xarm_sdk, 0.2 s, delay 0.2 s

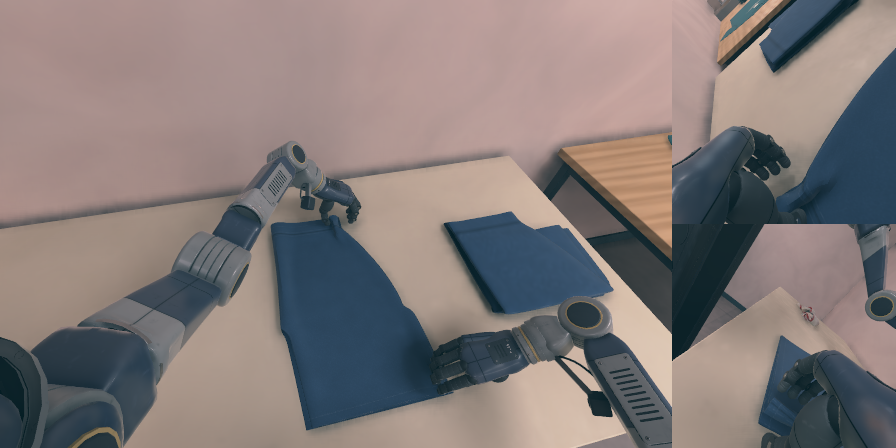R 281 -187 835, -12 33 -94, -31 88 35, 47, tips 15 16 124, 21 78 126, 4 78 125, -12 78 121, -27 80 109. L 653 77 829, 0 0 -100, -33 94 0, 47, tips 15 -16 124, 21 -78 125, 4 -78 125, -13 -78 122, -27 -80 110. Base. Head 8 50. Camera 110 10 1463, 64 9 -77, 14 -99 0
right.set_servo_cartesian([280.9, -187.5, 835.4, 159.7, -0.1, -160.4])
right.set_gripper_position(418)
right.move_thumb(15.1, 15.7, 124.4)
right.move_index(21.0, 77.8, 125.5)
right.move_middle(3.9, 78.1, 125.0)
right.move_ring(-12.3, 77.9, 121.4)
right.move_little(-27.4, 80.3, 108.8)
left.set_servo_cartesian([652.7, 77.0, 828.6, 179.8, -0.1, -160.5])
left.set_gripper_position(418)
left.move_thumb(15.1, -15.6, 124.4)
left.move_index(21.4, -77.7, 125.2)
left.move_middle(3.6, -78.1, 125.4)
left.move_ring(-12.5, -78.4, 121.7)
left.move_little(-27.1, -80.0, 109.6)
base.move(0.0, 0.0, 0.0)
head.move(7.9, 49.9)

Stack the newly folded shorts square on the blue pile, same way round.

right.set_servo_cartesian([285.5, -200.3, 840.9, 161.0, 0.1, -160.4])
right.set_gripper_position(419)
right.move_thumb(15.2, 15.1, 124.5)
right.move_index(20.9, 77.6, 125.5)
right.move_middle(3.9, 78.2, 124.9)
right.move_ring(-12.2, 78.0, 121.4)
right.move_little(-27.3, 80.4, 108.8)
left.set_servo_cartesian([654.1, 65.5, 834.0, 179.8, -0.2, -158.2])
left.set_gripper_position(420)
left.move_thumb(15.0, -15.1, 124.5)
left.move_index(21.4, -77.6, 125.2)
left.move_middle(3.7, -78.0, 125.3)
left.move_ring(-12.5, -78.5, 121.6)
left.move_little(-27.0, -80.1, 109.6)
